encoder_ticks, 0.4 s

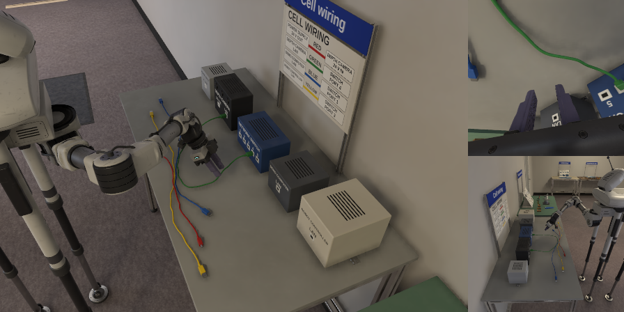R joints 73 108 -94 129 70 -78 98, 703 -128 84, 41 -31 -86, 60 80 0, 30. Torso joints 616. Base. Camera 376 -1055 999, 29 70 -66, 92 -38 0
2883,3282,979,3510,2849,1165,3158,30,616,0,0,2048

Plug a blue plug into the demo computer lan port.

2953,3246,987,3573,2840,1055,3313,30,616,0,0,2048
